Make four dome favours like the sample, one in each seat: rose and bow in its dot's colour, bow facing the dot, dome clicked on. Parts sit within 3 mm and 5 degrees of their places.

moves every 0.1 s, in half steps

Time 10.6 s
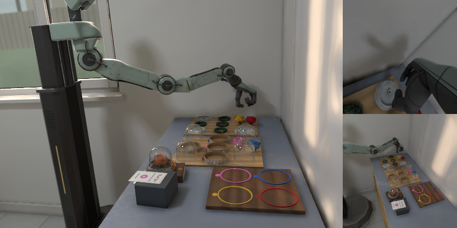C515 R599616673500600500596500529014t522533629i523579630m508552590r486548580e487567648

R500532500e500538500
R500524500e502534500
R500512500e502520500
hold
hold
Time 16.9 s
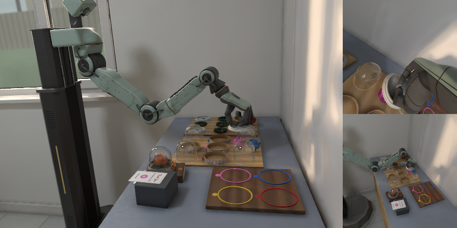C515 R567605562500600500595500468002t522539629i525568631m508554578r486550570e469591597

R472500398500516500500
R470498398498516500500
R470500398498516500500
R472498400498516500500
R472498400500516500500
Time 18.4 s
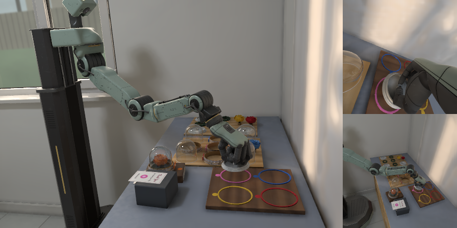C515 R549621499500600501579500438002t522539629i525568631m508554578r486551569e461579571

R500522502
hold
hold
hold
hold
R500510502
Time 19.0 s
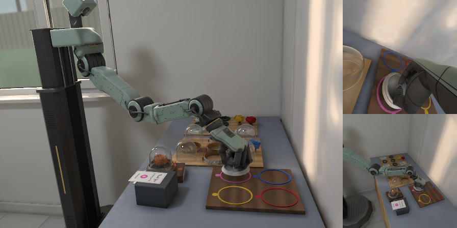C515 R549624499500600500579500438002t522539629i525568631m508554578r486551569e460580572

R500518502
R500522502
R500520500
R500520500
R500516500
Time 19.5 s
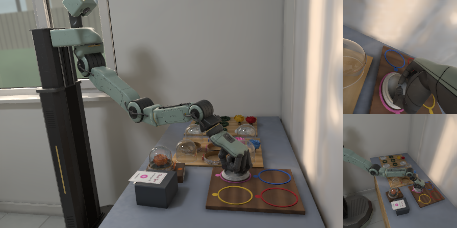C515 R549629499500600500579500438002t522539629i525568631m508554578r486551569e460581573

hold
hold
R500500500
hold
Rt501503499i500497499
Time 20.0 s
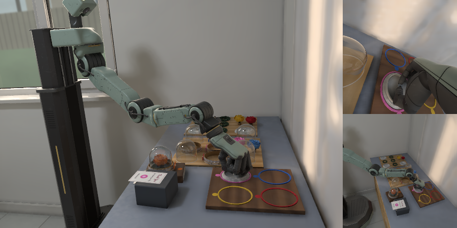C515 R549630499500600500579500438002t522539629i525568631m508554578r486551569e460581573

Rt500501500i500499500
Rt500499500i500501500
hold
Rt500499499i500501499
Rt500499500
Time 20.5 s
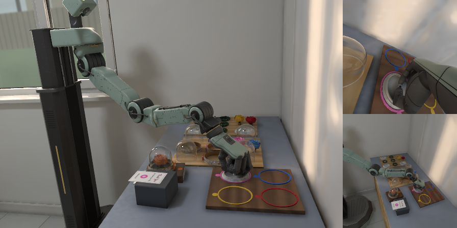C515 R549630499500600500579500438004t522538629i525569631m508554578r486551569e460581573

Rt500497500i500503500
Rt500494500i499509500m500499503r500499503
Rt500494501i499510500m500499507r500499506
Rt500497500i499507500m500500507r500498508
Rt500501500m500500507r500499506
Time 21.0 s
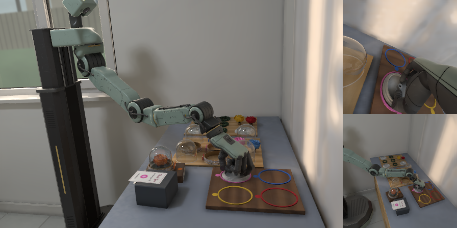C515 R549630499500600500579500438015t522531629i524579631m508553584r486550575e460581573

Rm500500505r500499504
R498498500r500499503
R500484502
R499466504
R499446512
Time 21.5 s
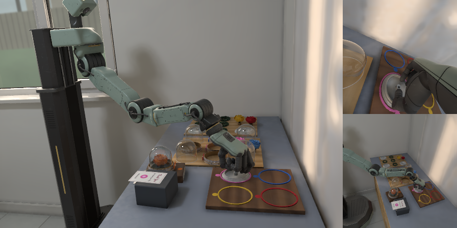C515 R548626499500600500579500438014t522533629i524580631m508553589r486548580e460581573

R500438525
R500444541
R498456555500496502500
R499470578500488502500
R498482597502482500500
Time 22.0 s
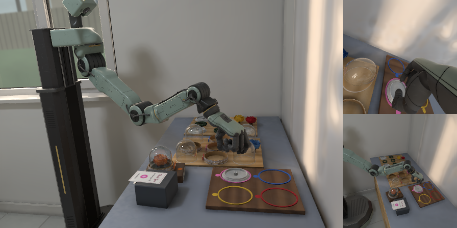C515 R548613512500600499581499442014t522533629i524580631m508553589r486548580e460588579

R498488607502482500500
R497490611501484502500
R496490613501484502500
R496490613502484500500
R498490613502484500500
